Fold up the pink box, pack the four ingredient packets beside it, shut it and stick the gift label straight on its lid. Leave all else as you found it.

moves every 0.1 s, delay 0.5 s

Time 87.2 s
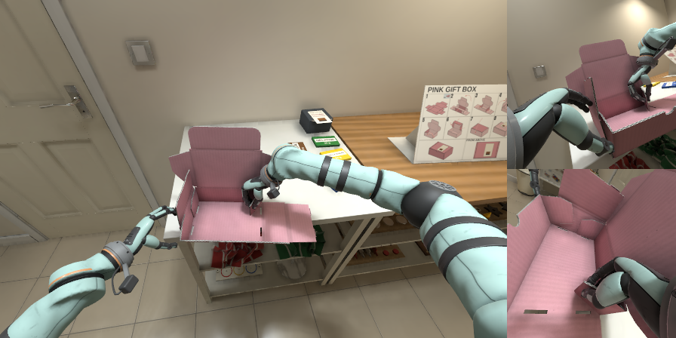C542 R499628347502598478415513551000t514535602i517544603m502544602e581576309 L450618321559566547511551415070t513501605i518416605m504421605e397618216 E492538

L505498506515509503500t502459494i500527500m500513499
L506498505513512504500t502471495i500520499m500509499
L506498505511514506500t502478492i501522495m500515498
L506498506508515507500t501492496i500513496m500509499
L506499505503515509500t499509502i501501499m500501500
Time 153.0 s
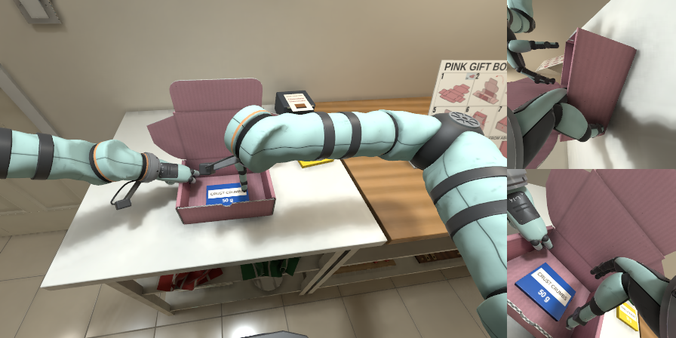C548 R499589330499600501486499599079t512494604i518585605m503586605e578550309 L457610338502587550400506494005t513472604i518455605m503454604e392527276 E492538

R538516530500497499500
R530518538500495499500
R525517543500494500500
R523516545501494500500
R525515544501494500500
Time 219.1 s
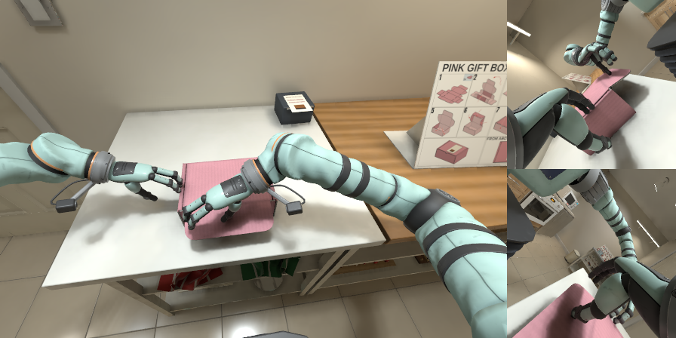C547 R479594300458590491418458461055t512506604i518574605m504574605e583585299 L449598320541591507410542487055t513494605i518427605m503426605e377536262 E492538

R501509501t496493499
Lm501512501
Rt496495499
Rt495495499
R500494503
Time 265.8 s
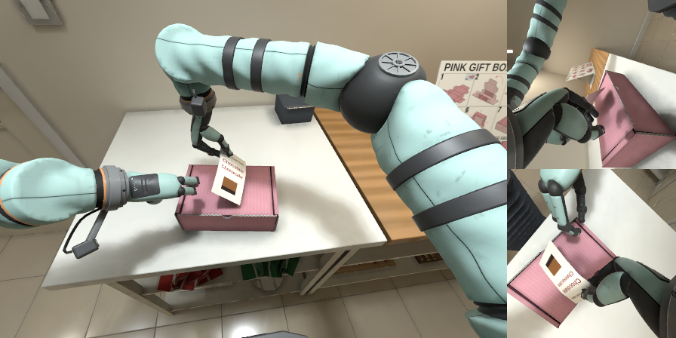C547 R486581334570571495429571506000t512534604i517542605m504543604e539531309 L466584311516583553405527486012t513472604i518448605m503447605e385510257 E492538

R496508500499500498500 Lt500499501i500503501m500504500
R496507499499500497500 L502499499t500496500i500504500m500505500
R496507499499500496500 Lt500495500i500505500m500505500
R496507499499500496500 Lt501492498i500506498m500502499
R497507499499500497500 Lt502480491i499514493m500506496
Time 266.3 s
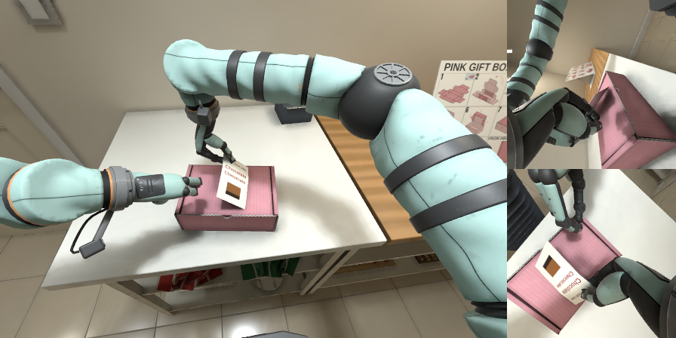C547 R486586334571571494430571505000t512534604i517542605m504543604e538534309 L468585311516583553405527486003t513468604i517453605m503452605e387509259 E492538

R498507499500500497500t501509497i500493497 Lt503475488i498518492m501508496
Lt502484493i499512495m500504498
R501500499 Lt502495498i499506498m500501500
Lt501501500i499502500m499499501
Lt500501500i498500500
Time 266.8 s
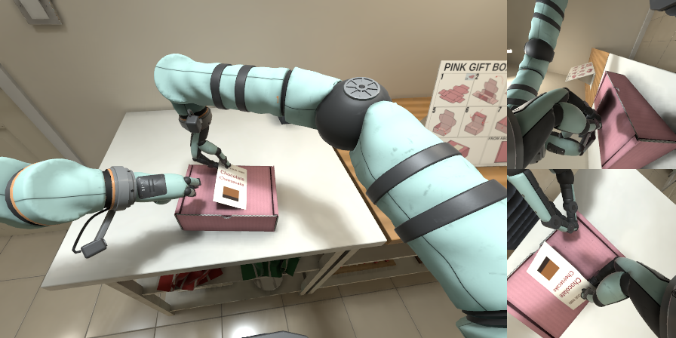C547 R483591334575565491435576503000t512534604i517542605m504543604e530538307 L468585311516583553405527486000t512463604i518457605m503458604e387509259 E492538

Lt500498499i499502499m500500501
Lm500501500
L502498499
L502497498t501497499i500501500
L502498498t501497499
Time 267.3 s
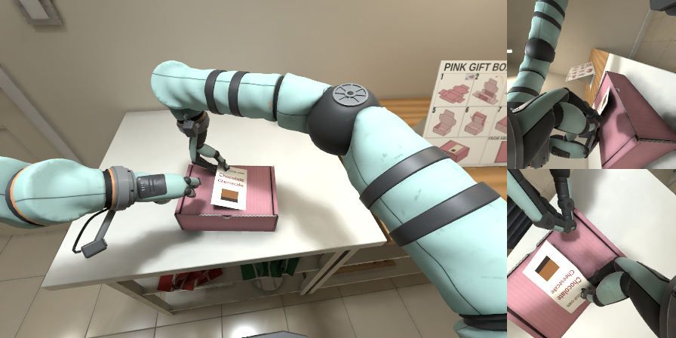C547 R482592335576564492436577503000t513534604i519542605m504543604e529539307 L468585311516583553405527486000t512463604i519458606m503458605e387509259 E492538

hold
hold
Rt501509497m500495497
L512498501
L531498503
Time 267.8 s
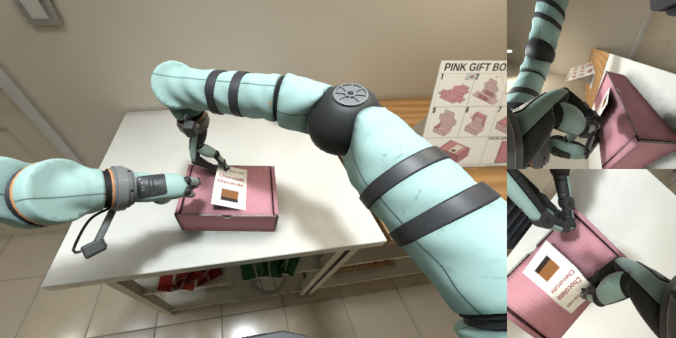C547 R483592335576564492436577503000t513534604i519542605m504543604e529539307 L468585311516583553405527486000t511464604i518458605m503458605e387509259 E492538

L544500505
L546504505e544496535
L539509504e538501530
L529514502i500501500
L518515500
L508513499
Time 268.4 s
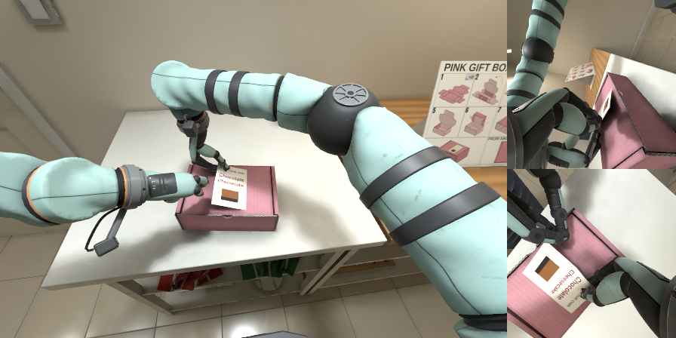C547 R483592335576564492436577503000t513534604i519542605m504543604e529539307 L477585312516583553405527486000t511464604i518458606m503458605e398506269 E492538

L502511498t500498499
L500510499
L500507499
hold
hold
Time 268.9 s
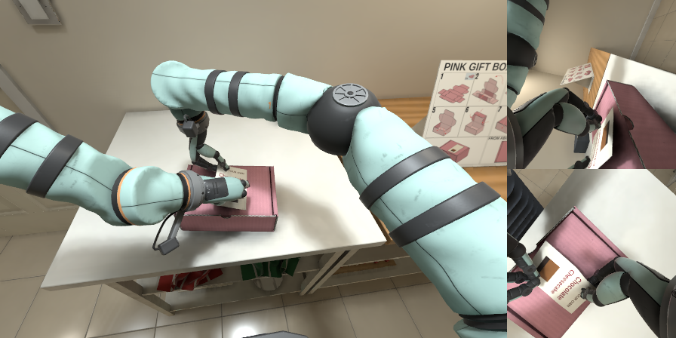C547 R482592334576564492436577503000t513534604i519542605m504543604e529539307 L492592314516583553405527486000t511464604i519458606m503458605e411510280 E492538

hold
Rt501505499i499497499m500498499
R502497499t499500500i500499500m500499500
Rt500499500i500501500m500501500
R502497499t500500499i500500499m500500499
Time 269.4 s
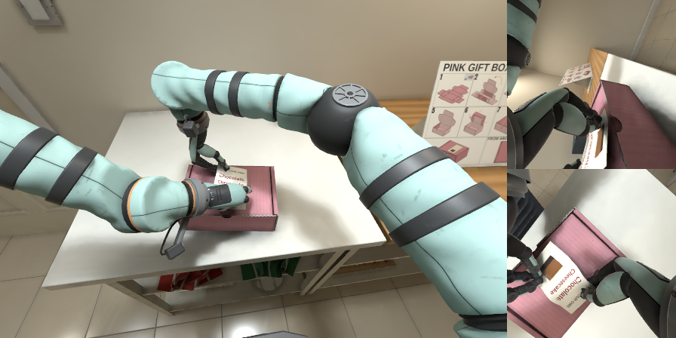C547 R482592335576564492436577503000t513534604i519542605m504543603e529539307 L492594314516583554405527487000t511464604i518458605m503458605e411513282 E492538

Rt500500499i500501500m500501500
R502497502t500502500i500501500m500499500
R502497511499500501500t500497500i501509501m500505501
R501496521499500503500t500499500i501510499m500503500 Li501501500
R501492522500500506500t500492500i501514498m500509501
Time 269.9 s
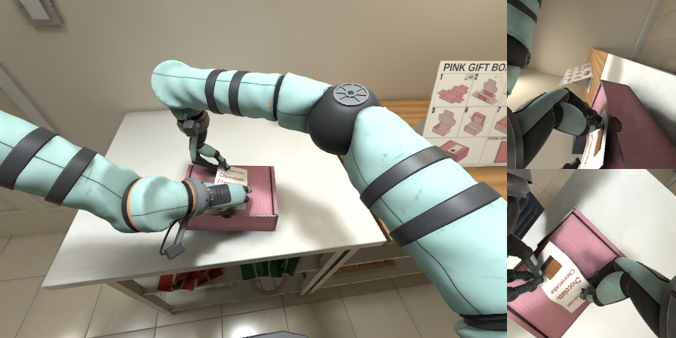C547 R483592335576564492436577503000t513532605i518542605m504544604e529539307 L492594314516583554405528487000t511464604i518458605m503458605e411513282 E492538

R502488518500500510500t500499500i499510498m500502501 Lt501491497i500505498m501503499
R503486509499500514500t500495500i499507499m499506501 Lt503477488i498515492m501507495
R505486501498500517500i499501501m499504501 Lt506465477i497524485m501512492
R505489495498500518500t500494500i499501501m499507500 Lt506466477i497525484m501512492
R505493492498501518500t500497500i500500501m500504500 Li498525485
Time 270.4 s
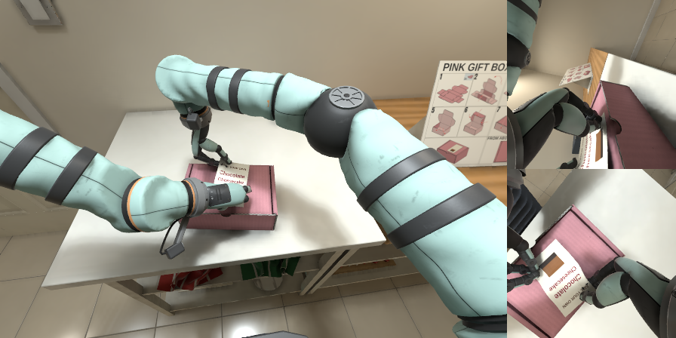C547 R483591341574566491434575502005t513530604i519548607m504547604e527540307 L492594315516583554405527487000t511464603i518458605m503458605e410513282 E492538

R505497489498501518500t500495500i500503500m500505500 Lt507470479
R505500487498501518500t500498500i500501500m500502500 Lt506473481i499521488m501512494
R505502486498502518500t500496500i500503500m500503500 Lt504479486i499516491m501509495
R506502486497502518500t500498500 Lt502486492i500511495m500506497
R506502486497502518500t500497500i500503500m500503500 L499504500t501494496i502506498m500504499
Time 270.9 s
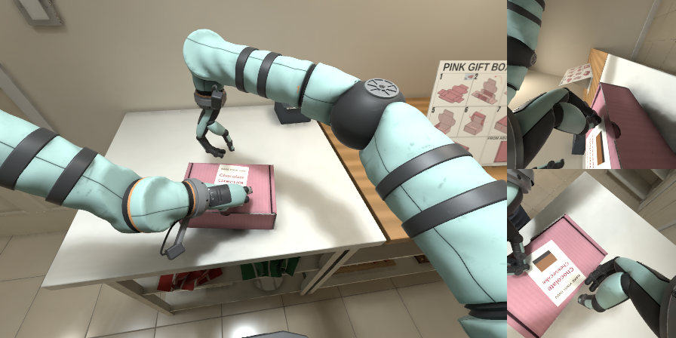C547 R483585343552585489415553501020t513523604i518557605m503555605e544539311 L493595314516583554405527487000t511458602i517460604m503458605e410513282 E492538

R505503486498502518500 Lt501501499i504500500m500501500
R505503486498501518500t500497500i500502500m500502500 Lt502503499i506498501m501500500
R506503486498501516500 Li502497501
R504501491498501510500m500501500 Lt499502499
Lt499501500
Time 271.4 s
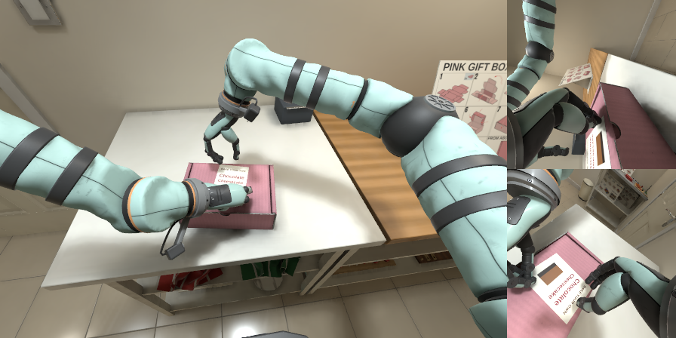C547 R485586336520597486402521502027t512519604i518560606m504559605e566548312 L492595314516583553405527487000t509459602i515461604m502457605e410513282 E492538

hold
R499499499500500500500
R500499499
R501500500
R502504506
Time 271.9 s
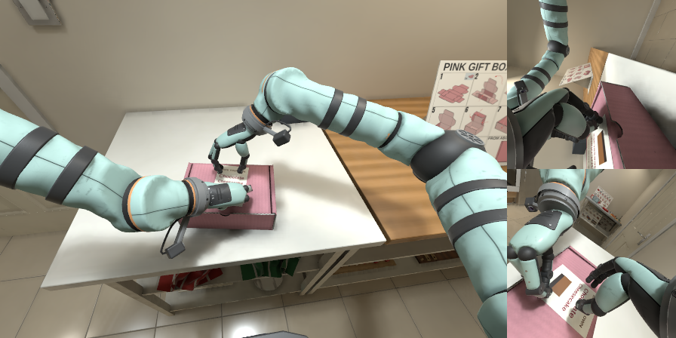C547 R487588330494598483400495504032t512517604i518562606m503562605e577557309 L492594315516583554405527487000t510462601i519462604m503457605e410513282 E492538

R502508511500501500500
R502509512 Li502496501
R502508510500501500500
R501506506
R500505501
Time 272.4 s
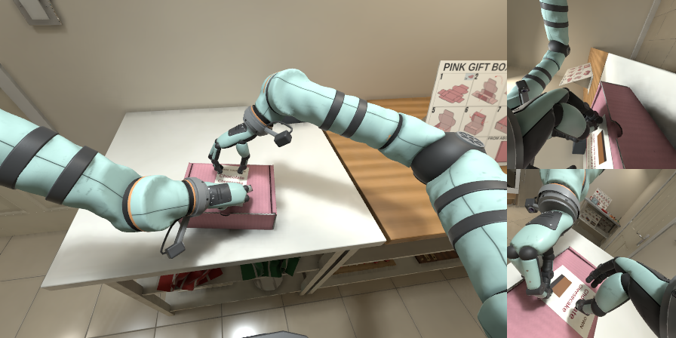C547 R487588330494598483400495504033t512517604i518562606m503562605e578558309 L493594315516583554405527487000t510462601i519461604m503457605e410513282 E492538

R499503499501499500500
R499501499501498500500
R498501499500498500500
R498501499500497500500t500501500
R497502498500497500500
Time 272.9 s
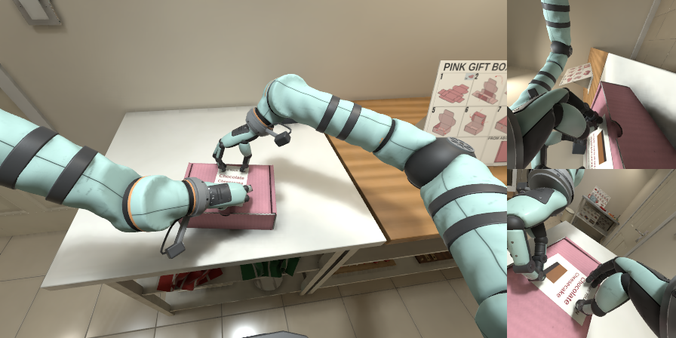C547 R488593336494598483400495506033t512517604i518562606m503562605e576561309 L493594315516583554405527487000t510462601i519462604m503457605e410513282 E492538

R496502498500497500500 Lm500501500
R496502498500496500500t500503500
R496502498500496500500t500505500
Rt500506500 Li503495502
R498502499499499501500t500507500
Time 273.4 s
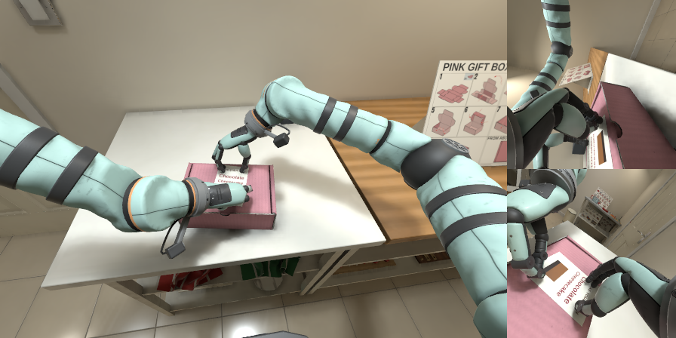C547 R487594336495598483400495502034t513515604i518562606m503562605e575561309 L492594315516583554405527487000t510462601i519462604m503457605e410513282 E492538

Rt500508499i500497499m500498500
Rt500505500i500501500m500500501
Rt500505499i500501500m500501500 Lt499501500
R498502498500498501500t499505499m500501500
R497502498500497500500
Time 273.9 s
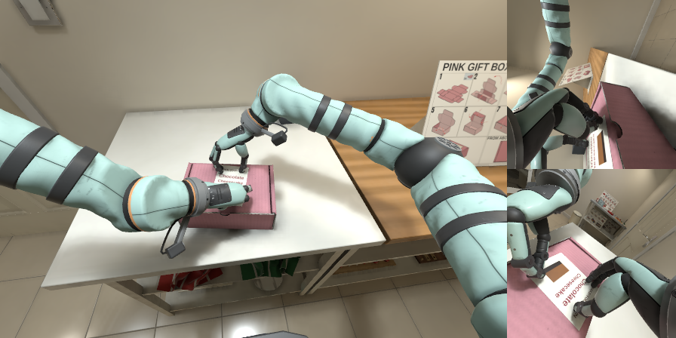C547 R486594336497599483400496497037t513513605i518562606m503562605e572561310 L492594315516583554405527487000t510462601i519462604m503457606e410513282 E492538

R496502498500497500500t499505500
R497502498500497501500t499504500
R497502498500497501500t499504500 Lt499500500
R497502498500497500500
Li502496502
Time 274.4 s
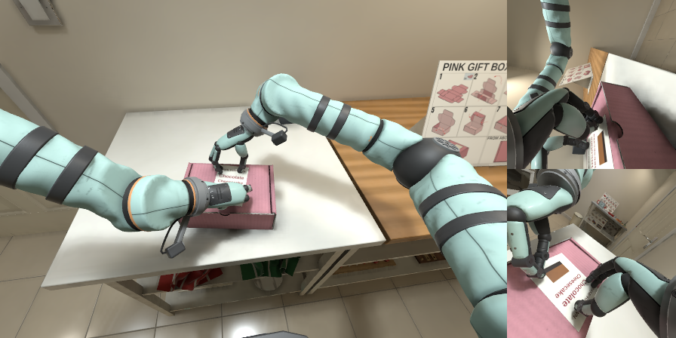C547 R485594335497598483400496494033t513516604i518562605m504561605e572561310 L492594315516583554405527487000t510462601i520462604m503457606e410513282 E492538

hold
Li501496501
hold
Rt499503500i500501500m500502500 L498504498
R501501500499503501500 L498498499
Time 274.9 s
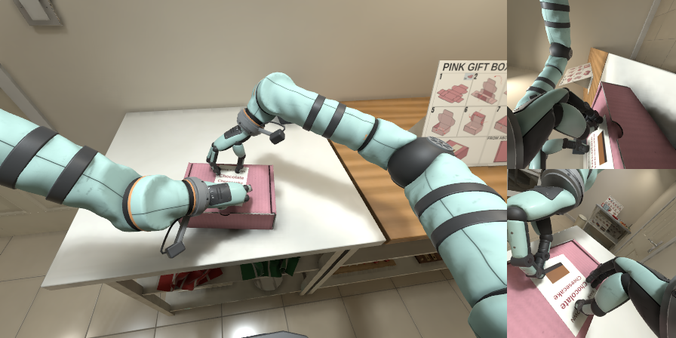C547 R484594335498598483401496489033t513516604i518562605m503562605e570561310 L492594315516583554405527487000t510462601i520461604m503457606e410513282 E492538

R504500502499508501500t499502500i500502500m500502500 L498493499498501501500i501498501
R506498502500509500500t499501500 L496493501495504504500
R506497502500509500500t498498500i500502500m500501500 L493496502491507507500t498500500
R506496501500510501500t499495500m500502500 L492498501489509508500t498503500i500499500m500499499
R506497501500509501500t500496500m500501500 L491498501489509509500t498507501i499495501m500496500
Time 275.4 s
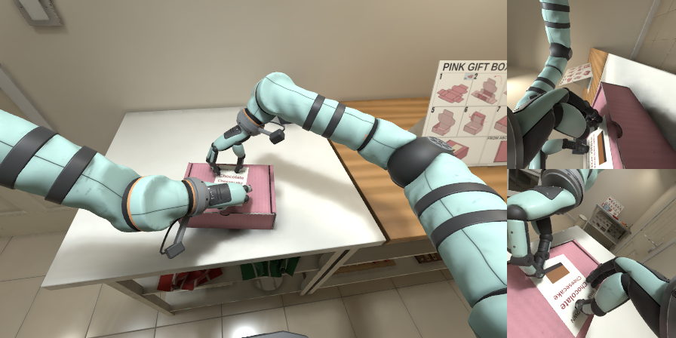C547 R485594335497598482400495491033t513517605i518563605m503563605e571561310 L492594314516583553405527486000t510462601i520459605m503457606e410512281 E492538

R504500501500505500500t501495500i500502500m500502500 L490499502489509509500t498510501i499493501m499494500
R502503500 L491500502489508508500i499493500
R500504500500501500500t501497500m500502500 L494504501492506506500t500505501i499496500m501497500
R499504500t500498500 L497508501496503503500t501502501i499498500
R500505499 L499506506t502500501
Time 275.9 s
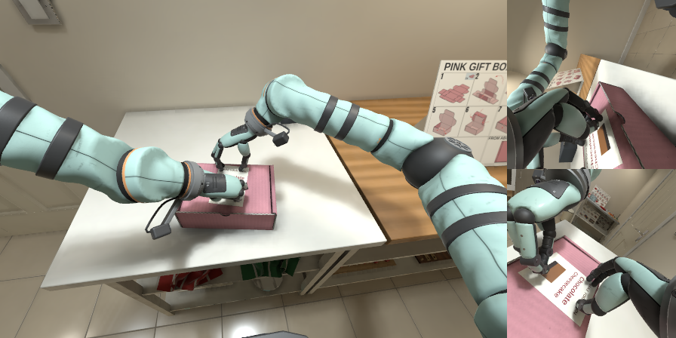C547 R488593336493598483401495509037t512516604i518565605m503565605e577560308 L488593315511592538401514496000t510464601i520457605m503456605e411505277 E492538

L500504512t502499501
Rt501497500 L501504518t502499501i499499500
L501504519t502499501
Rt502497501 L501504519
Rt502497501 L500503518t501502501i499495500m500497500
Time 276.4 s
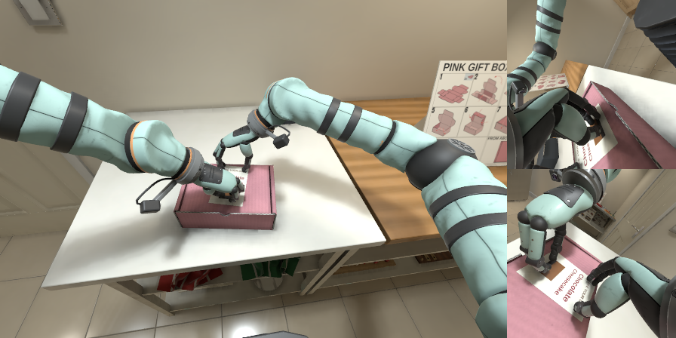C547 R488594337493598484401495511041t512513604i518566605m503567605e577561309 L486594317506596526400505504008t509472603i519452605m503451605e413505279 E492538

L500502512
Rt502496501 L500500505t501503500i499494500m500497500
L500498501t501503501m500498500
L500496500t501506501i500497500m500497500
Lt501509501i501496500m500494500
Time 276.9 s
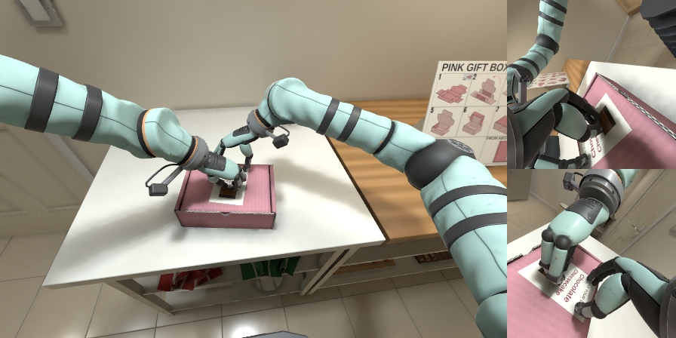C547 R488594338494598484401495511041t512513604i518566605m504567605e577561309 L486594325506597525400505504008t511471604i518451605m503451605e415509282 E492538

Rt500496500 Lt500506500
Lt500503500
hold
Rt500495501
Rm500501501 Lt500502500i500498500m500498500
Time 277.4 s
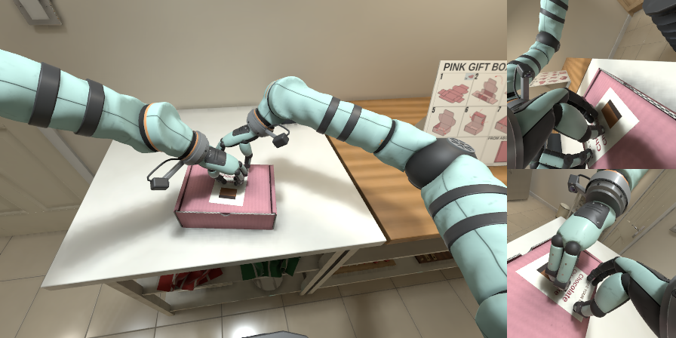C547 R488594337494598484401496511042t513512605i518566605m504567605e577561309 L486593326506596526400505504019t513476605i517444605m503446605e415508281 E492538

Lm500497500
Rt500495500 Li500498500
hold
Rm500500499 Lt500502500i500498500m500498500
Rt500495500 Lt500506500i500494500m500495500
L500500500m500495500
Rt500494500
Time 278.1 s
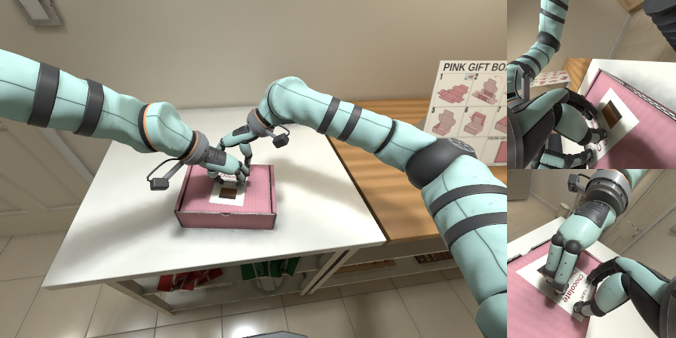C547 R488594337494598484401496511042t513512605i518566605m503567606e577561309 L487593326506596526400505504029t513481605i518440605m503440605e415508281 E492538

hold
Rm500500501 L501499499
Lt500502500i500499500m500498500
L500502499
L500505498m500499500
L499505493
Rt500494501 L499505488
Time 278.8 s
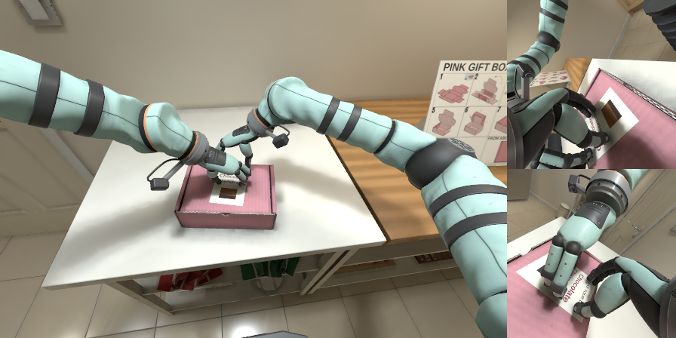C547 R488594337494598484401496511042t513512604i518566605m503567605e577561309 L487594326506596526400505504040t513487605i518434605m503434605e416508281 E492538

L498504485t505502501
L498504483t507502501
L498503483t509502501
L498504484t511501501i500499501
Rm500501500 L499504490
R501505499 L500505495t512501500
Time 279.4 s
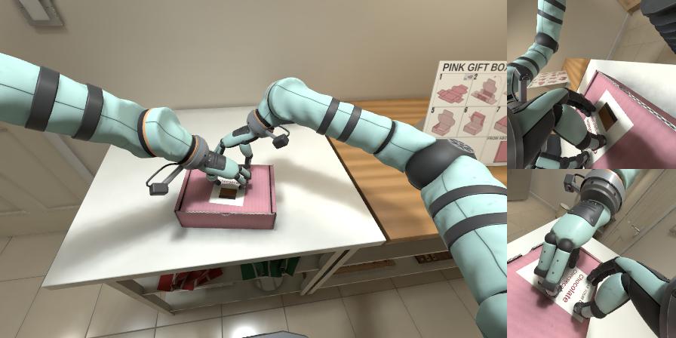C547 R488594337493598484401495511042t513512604i518566605m504567605e577561309 L486594322505596527400505504042t507488604i518433605m503433605e415507280 E492538

R501504498 L500505498t513500500i501500500
R501503495 Lt514500500
R500503490t500493500 Lt514499500
R499504486 Lt514499500
R499504484 Lt515499500i501500500
